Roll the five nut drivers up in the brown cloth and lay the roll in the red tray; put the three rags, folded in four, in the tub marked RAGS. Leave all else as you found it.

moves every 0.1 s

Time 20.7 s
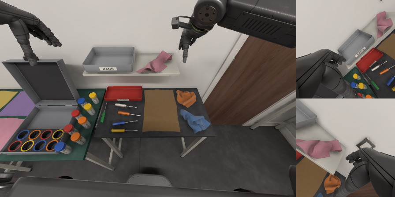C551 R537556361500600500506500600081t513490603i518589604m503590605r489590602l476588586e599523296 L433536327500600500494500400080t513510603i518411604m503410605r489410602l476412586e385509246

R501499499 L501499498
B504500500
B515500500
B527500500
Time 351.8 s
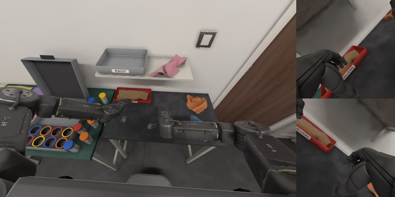C551 R521650345496595531509470595060t513503605i517575605m503576605r490577602l477577591e590594294 L470649358516595526465530411060t513497605i518424606m503424605r489424602l477423591e401566305

hold
hold
hold
hold
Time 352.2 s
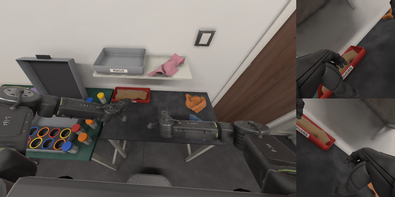C551 R521651343496596529509471595060t513503605i517575605m503576605r490577602l477577591e592594288 L470651357516596524465528411060t513497605i518424606m503424605r489424602l477423591e404566301

hold
hold
hold
hold
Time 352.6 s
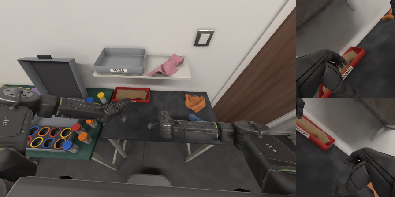C551 R521650344496595530509471595060t513503605i517575605m503576605r490577602l477577591e592594290 L470650358516596525465529411060t513497605i518424606m503424605r489424602l477423591e403566303

hold
hold
hold
R512484493501494500500t500501500m500499500r500499500 L500494492502503499500m500501500l500501500
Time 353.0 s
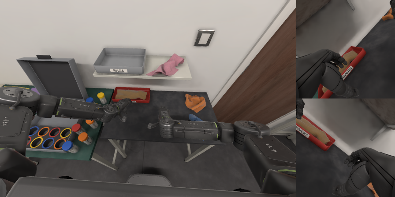C551 R521650344496595530509471595060t513503605i517575605m503576605r490577602l477577591e592594289 L470650357516596525465529411060t513497605i518424606m503424605r489424602l477423591e403566302

R523470488502488499500t500503500i500498500r500498500l500499501 L499491487504505498500t500499500r500501500
R530459486503484499500t500501500i500499500m500498500 L498489483505507498500t500492500i500503500m500503500
R531457485503483498500t500504500i500498500r500498500l500498501e547461482 L499488482505507498500t500498500i500502500m500502500r500502500l499499500
R530455488503483498500t500511500i500494500m500496500e545458479 L499488483506508497500t500497500m500502500
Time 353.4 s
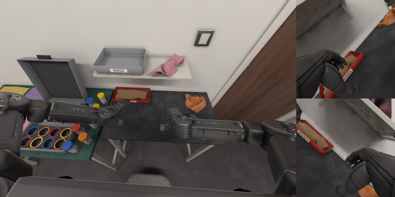C551 R531636339492594532490467594055t513506605i517573605m503574605r490574602l477575592e606584285 L470646352520594529458535416054t513493605i518426606m503426605r489425602l478426592e398566298

R529455491503483499500t500501500i500499500m500499500r500498500l500499500e541456476 L499489484506508497500t500502500
R529453494502482499500t500506500i500496500m500497500 L499490486505507497500t500499500
R530452495501482499500t500496500i500501500m500499500r500498500l500499500 L500490489505507497500t500492500i500503500m500502500
R530450496500481499500r500499500 L501491491505507497500t501485499i500507500m500504500
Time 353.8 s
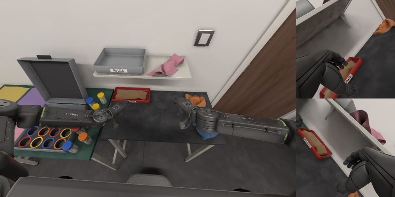C551 R542620337487594532469466589049t513510605i517570605m503571605r490572602l477574592e620568275 L470643348526591533452542423049t513490605i518427606m503428605r489426602l477424591e393567292

R529449497500481499500t500497500r500499500l500499500 L501492491505508496500t500502500i500500499m500500499r500501500l500501500
R526449498501481499500 L501491492504508496500i500499500m500499500
R522449499501482499500m500499500r500499500 L500492492504508496500t499510500i500497500
R515450502500481499500t500503500i500498500 L501491492504508496500
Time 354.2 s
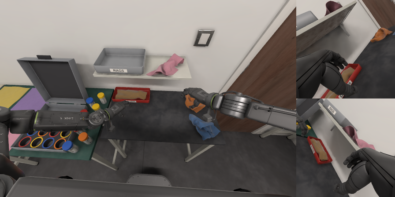C551 R550602337482594528449466579051t513508605i517571605m503571605r490572602l477573592e628554262 L470640345534587535447548430053t512493605i518428606m503428605r489427602l477425592e389568288

R509450506499481499500t500500499i500499500 L502492492505508496500r500501500
R504449514499481498500t500504500i500498500m500498500 L502492493505508496500t500496500i500502500m500502500
R501447521498480498500t500499500i500501500m500500499 L502493494504508496500t500499500i500501500m500501500
R499450528498479497500m500501500 L503493494504507496500t500496500i500502500m500501500e497501495
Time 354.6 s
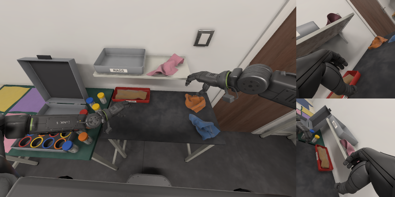C551 R552587341479595522433469567047t513510605i517570605m503570605r490571602l477573592e628546262 L471637343540584536443554438050t512492605i518429606m503429605r489427602l477425592e387570284

R498454532497479498500m500501500 L504493494504507496500t500501500i500499500l500501500e498502496
R497466534497480498500e480485540 L505492494504508496500i500499500
R496478534498482497500 L504493494504508496500i500499500
R494489533499486497500 L504493494504508497500
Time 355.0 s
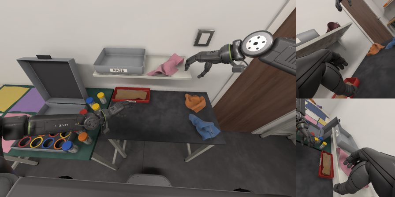C551 R551573355478597512416475547050t513508605i517571605m503571605r490571602l477573592e622540275 L473634341548580536440560447051t512492605i518428606m503429605r489427602l477426592e386570282

R492495533499489496500 L505493494505508496500t500501500i500499500r500501500
R490500534499492496500 L506494495505508496500t500496500i500502500m500501500
R488501535499493496500 L507495495504508496500t500500499i500501500m500500499
R486504537499493496500 L509495495504508496500t500496500i500502500m500502500e509489518
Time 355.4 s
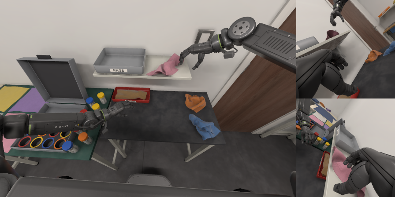C551 R548573368481598508410479538050t513508605i517571605m503571605r490571602l477573592e612540289 L475632340555575535438566457049t512491605i518429606m503429605r489428602l477426592e387569283

R485505539499493495500 L509495495504508496500t500501500m499500500l500501500e515477530
R483507540499493495500 L509495496504508496500m500500501e522469539
R483509538499493496500 L506495498504507497500m500499500e526469539
R488507525 L502497500e520478527
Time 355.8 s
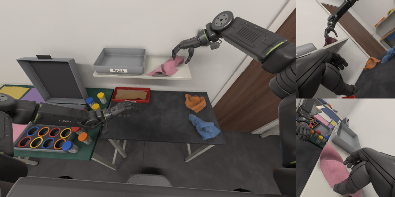C551 R542576381485599504406485530050t513508605i517571605m503571605r490571602l477573592e595541303 L479630338562571533438571466049t512491605i518430606m503429605r489428602l477427592e393561294

R494504511500498498500
hold
hold
hold
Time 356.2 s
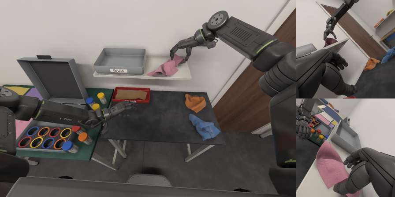C551 R541576383486599504405486529050t513508605i517571605m503571605r490571602l477573592e590541306 L478631338563571533438571467049t512491605i518430606m503429605r489428602l477427592e396558297

R501500499500505500500r500499500l500499500
R500500499500509499500t500505500i500498500m500499500r500498500l500498500
R501500498500512499500t500501500m500498500
R501499497499513500500t500505500i500497500r500498500
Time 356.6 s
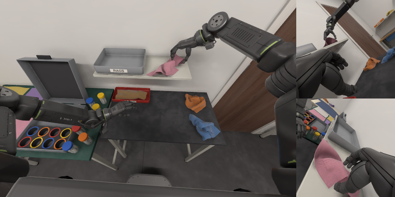C551 R541577383488599505409487539046t513511605i517569605m503570605r490570602l477571592e593540304 L478631338562571533438571467049t512491605i518430606m503429605r489428602l477427592e396558297

R501499497499513500500t500499500i500499500
R501499498499513500500t500504500i500498500m500499500l500499500
R500500498499512499500t500499500m500499500r500499500 L500499499
R500501498499512499500t500500499m500498500r500498500l500498500e504490495
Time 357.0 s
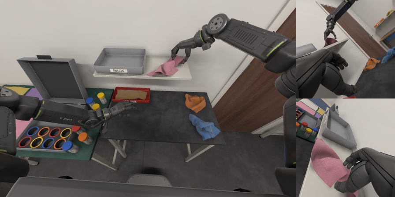C551 R542577383489599505416488553043t513512605i517567605m503568605r490568602l477570592e596539302 L478630339562571533438571467049t512491605i518430606m503429605r489428602l477427592e396558297

R500501498499512499500t500499500
R501501498499513500500t500501500i500499500m500498500
R501500498500513500500t500505500i500497500m500499500
R501500498500513500500t500502500i500498500m500498500r500499500l499499500
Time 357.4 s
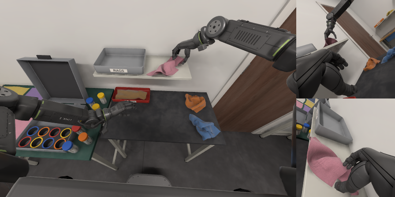C551 R542577383490599506426489566039t513514605i517566605m503567605r490567602l477569592e598535300 L478630338562571533438571467049t512491605i518430606m503429605r489428602l477427592e395558297

R500501498499512499500t500505500i500497500
R500501498499512499500t500499500i500499500m500499500r500498500l500498500
R499502498499512499500t500499500m500499500l500499500
R500501499499513500500t500499500m500499500r500498500l500498500
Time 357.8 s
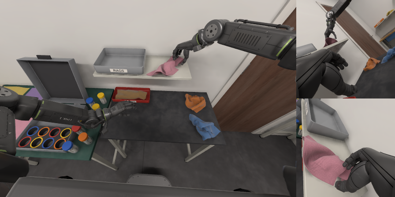C551 R542578383492600506437491577038t513514605i517564605m503565605r490565602l477567592e598531299 L478630338562571533438571467049t512491605i518430606m503429605r489428602l477427592e395558297

R500502498499513500500l500499500
R500502498499512499500i500499500r500498500l500498500e494486499
R500502498499512499500t500505500i500497500m500499500r500499500l500499500
R500502499499512499500t500502500i501498500m500498500r500498500l500499500
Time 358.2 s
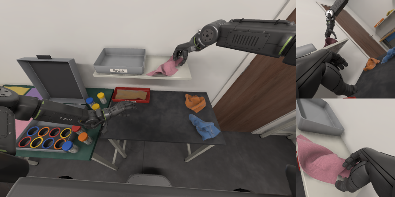C551 R542579383494600506449492586034t513517605i517562605m503564605r490564602l477565592e597526298 L478630339562571533438571467049t512491605i518430606m503429605r489428602l477427592e395558297

R500502499499513499500t500505499i500497499r500499500l500499500
R500502498499513499500t499500500i500499500m500498500r500498500l500498500
R501503498500513499500t500499500r500499500
R500503499500512499500t500499500m500498500r500499500e494497502
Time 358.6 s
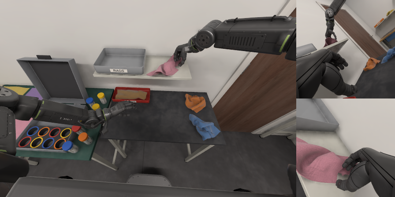C551 R542580383496600505464493593031t512518604i517561605m503562605r490562602l477563592e594522298 L478630339562571533438571467049t512491605i518430606m503429605r489428602l477427592e396558297

R500503499499512499500l500499500e496504504
R500503499499512500500
R500505499499512500500e495504505
R500507498499511500500
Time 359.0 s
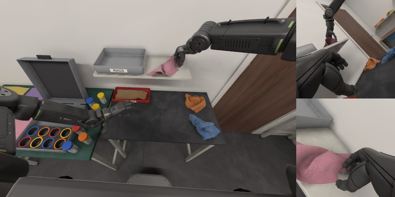C551 R542581383497600505476495597030t513518604i517561605m504561605r490562602l477563592e593522299 L478630339562571533438571467049t512491605i518430606m503429605r489428602l477427592e395558297

R498510498498511500500
R498512499498511500500e492506507
R498513499498510500500e493509508
R498512500499510500500e494511508
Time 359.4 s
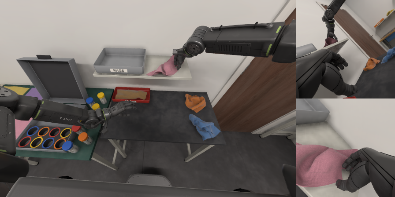C551 R541586383497600503490497599030t513518604i517561605m504560605r490562602l477563592e591523301 L478630339562571533438571467049t512491605i518430606m503429605r489428602l477427592e396558297

R498510499499507500500e494507506
R499507499499505500500
R500505498
R500504498
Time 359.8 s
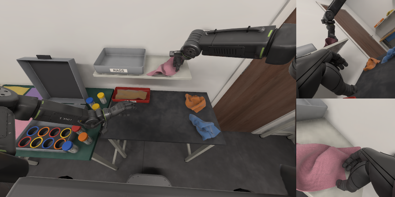C551 R540589383497600501497498600030t513518604i517561605m504560605r490562602l477563592e590525302 L478630338562571533438571467049t512491605i518430606m503429605r489428602l477427592e395558297

R500504498
hold
R500501499
hold
Ri500499500
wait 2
Ri501500500
R501501498t500502500i501498500m500498500r500498500l500498500
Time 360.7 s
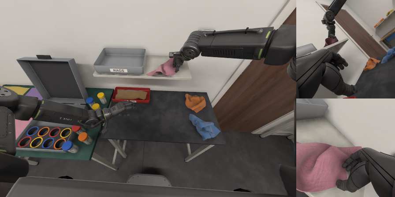C551 R540590383497600502497498600030t513518604i518560605m504560605r490562602l477563592e589525303 L478630339562571533438571467049t512491605i518430606m503429605r489428602l477427592e395558297

Rt500507499i500496499r500493500l500494500
Rt501515497i499491498m500496499l500494500
Rt502520494i499489497m500495498r500494500l500495500
Rt502516495i500490498m500495498l500496500
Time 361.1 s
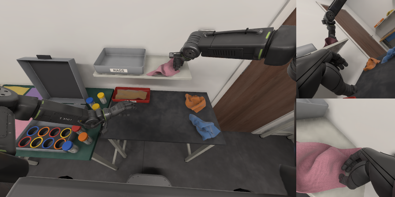C551 R540590383497600502497498600007t514534601i517551603m504556604r490554602l477556592e589526303 L478630339562571533438571467049t512491605i518430606m503429605r489428602l477427592e395558297

Rt499491503i501505502m500501501r500503500l500502500
R500499499t498487505i501506503m500501502r500502500l500502500
Ri500507502
Ri500505501
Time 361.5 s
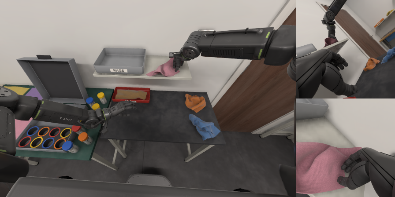C551 R540590383497600502497498600018t512525604i518554605m504556605r490556602l477558592e589526303 L478630339562571533438571467049t512491605i518430606m503429605r489428602l477427592e395558297

Rt500498500i500504501
Rt500501500i500502501r500498500l500498500
Ri500501500m500499500r500497500
Rt501506499i500498499m500498499r500494500l500494500
Rt501511497i500495499m500496499
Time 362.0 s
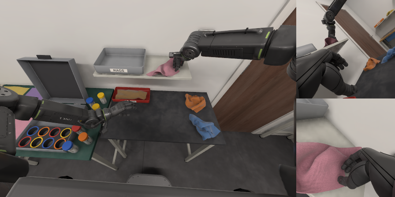C551 R540590383497600502497498600014t513528604i518554605m504555605r490552603l477554592e589526303 L478630339562571533438571467049t512491605i518430606m503429605r489428602l477427592e395558297

Rt501515495i500492498m500496498
Rt502517493i500491497m500495498
Rt501509496i500494498r500499500l500498500
Rt499489505i500504502m500501502r500501500l500501500
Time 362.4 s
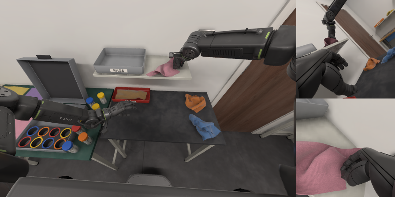C551 R540590383497600501497498600000t514541599i518548603m504549603r490549602l477551592e589526303 L478630338562571533438571467049t512491605i518430606m503429605r489428602l477427592e395558297

Rt499490504m500503502r500499500l500499500
Rt500501501i499498500m500500501r500498500l500498500
Rt500497501i500499501m500497500r500499500l500499500
Rt500504499i500499500m500498500r500498500l500498500
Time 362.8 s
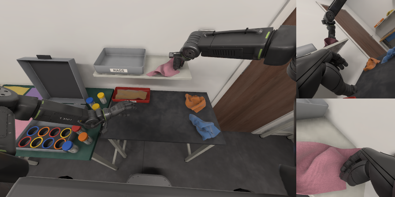C551 R540590383497600502497498600002t513534603i517548605m504550605r490548602l477550592e589526303 L478630339562571533438571467049t512491605i518430606m503429605r489428602l477427592e395558297

Rt499496502i500501501r500497500l500498500
Rt500501501i500497500m500496500r500494500l500495500
Rr500494500l500495500
Rt500503500i500496500m500495500r500494500l500495500
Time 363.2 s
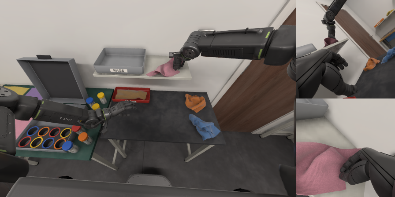C551 R540590383497600502497498600000t513534604i517546605m504546605r490543603l477545592e589526303 L478630339562571533438571467049t512491605i518430606m503429605r489428602l477427592e395558297

Rt500504500i500496500m500495500r500495499l500495500
Ri500496500m500495500l500495500
R501500498t500504500i500496500m500495500
Rt500505500i500495499m500495500r500499500
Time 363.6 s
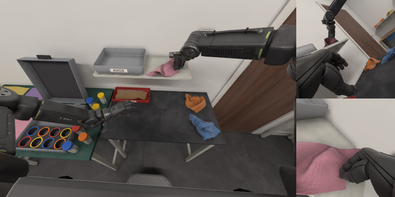C551 R540590383497600502497498600000t512536605i518544606m503541606r490539602l477540592e589526303 L478630339562571533438571467049t512491605i518430606m503429605r489428602l477427592e395558297

Ri500494498
Rt501511496m500497498
Rt502521492i499488495m501494496
Rt503527488i498485494m501492496
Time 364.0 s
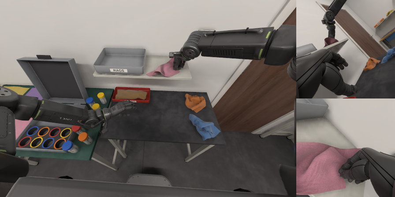C551 R540590383497600501497498600000t512540604i521541605m504539605r490538602l477539592e589525303 L478630339562571533438571467049t512491605i518430606m503429605r489428602l477427592e395558297

hold
hold
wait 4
R501500499500500499500
R501500499500500498500
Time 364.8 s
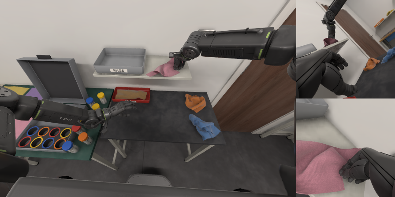C551 R540590383497600501497498600000t512541604i518541605m505539606r490538602l477539592e589526303 L478630339562571533438571467049t512491605i518430606m503429605r489428602l477427592e395558297

R501500499500500497500
R501500498500500497500
R501500498500500497500
R501500498500500497500
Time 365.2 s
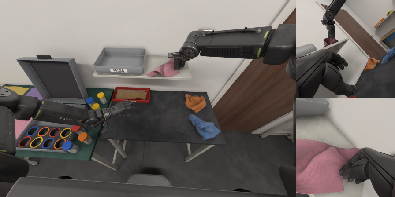C551 R541590383501600501497499600000t512541604i518541605m505539606r490538602l477539592e588525303 L478630339562571533438571467049t512491605i518430606m503429605r489428602l477427592e396558297

R502500499500500497500
R503500499500500497500
R504500498
R506500498
